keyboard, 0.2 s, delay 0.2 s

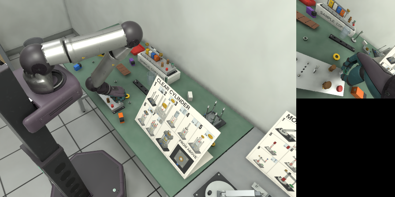R -172 957 833, 3 100 3, 89 -4 45, 11, tips 14 31 124, 24 56 125, 5 57 124, -10 40 60, -21 39 54. Base. Camera 1009, 0 75 66, 100 0 0

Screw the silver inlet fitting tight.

> e25 x11 thumb 1 1 -1 little 0 1 -1
